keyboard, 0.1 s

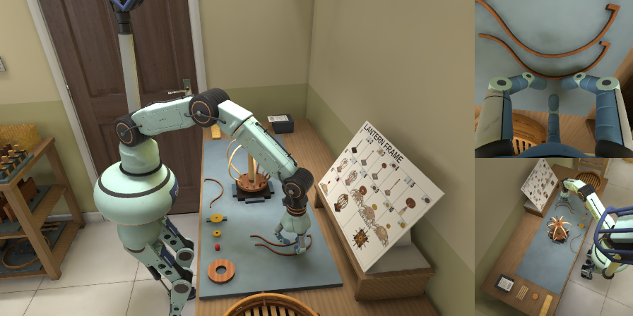R 151 791 735, 0 100 0, 96 0 -28, 25, tips 0 -20 132, 18 10 132, -18 10 132. Base. Camera 851, -2 52 86, 100 5 0

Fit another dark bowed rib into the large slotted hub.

> d1 f8
